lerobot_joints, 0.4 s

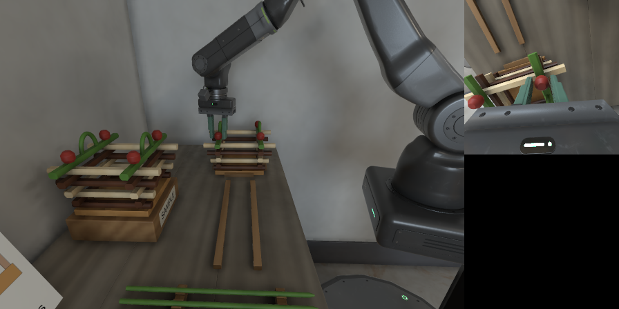R joints 2 47 73 0 59 -96, 627 -83 144, 0 0 -100, 100 6 0, 32. Torso joints 428. Base. Camera 331 597 397, 31 -86 -40, -94 -34 -1
{"j1.pos": 1.9, "j2.pos": 47.5, "j3.pos": 73.2, "j4.pos": 0.2, "j5.pos": 59.1, "j6.pos": -95.7, "grip.pos": 29, "t1.pos": 427.8, "forward.pos": 0.0, "left.pos": 0.0, "turn_left.pos": 0.0}

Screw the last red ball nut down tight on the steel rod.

{"j1.pos": 1.9, "j2.pos": 47.4, "j3.pos": 73.3, "j4.pos": 0.2, "j5.pos": 59.0, "j6.pos": -144.6, "grip.pos": 29, "t1.pos": 427.8, "forward.pos": 0.1, "left.pos": 0.0, "turn_left.pos": 0.0}
